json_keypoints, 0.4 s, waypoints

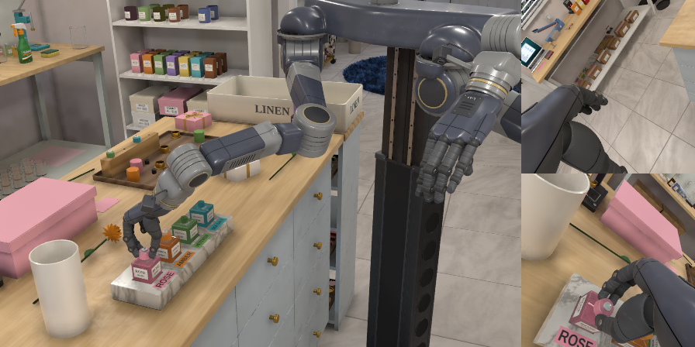R 628 -114 103, 1 -2 -100, 42 -91 2, 16, tips 14 31 124, 24 63 125, 6 63 125, -10 43 56, -22 42 51. L 356 401 349, 0 0 -100, -100 0 0, 96, tips 15 12 123, 21 -106 124, 4 -106 125, -13 -107 122, -28 -104 102. Base. Camera 1103 858 737, -58 -71 -40, -77 64 -3
{"right": {"points": [627.2, -112.3, 222.8, 620.7, -97.9, 102.4, 636.1, -130.9, 103.2], "thumb": [14.3, 31.3, 124.4], "index": [24.0, 62.5, 125.3], "middle": [6.3, 63.0, 124.8], "ring": [-10.0, 42.9, 55.7], "little": [-21.9, 42.1, 50.7]}, "left": {"points": [356.0, 401.1, 469.5, 297.7, 400.9, 349.6, 413.7, 400.8, 349.4], "thumb": [15.1, 12.0, 123.1], "index": [21.1, -105.7, 124.2], "middle": [4.0, -106.2, 125.3], "ring": [-12.5, -106.9, 121.5], "little": [-28.1, -104.4, 102.2]}, "base": [0.0, 0.0, 0.000]}

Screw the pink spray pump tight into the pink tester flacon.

{"right": {"points": [627.4, -111.5, 221.9, 623.3, -103.4, 101.7, 633.5, -124.6, 102.2], "thumb": [14.3, 30.4, 124.4], "index": [24.0, 63.8, 125.5], "middle": [6.4, 64.2, 124.9], "ring": [-10.1, 43.2, 55.6], "little": [-21.2, 41.3, 51.4]}, "left": {"points": [356.3, 401.1, 469.3, 298.2, 401.0, 349.3, 414.2, 400.9, 349.2]}}
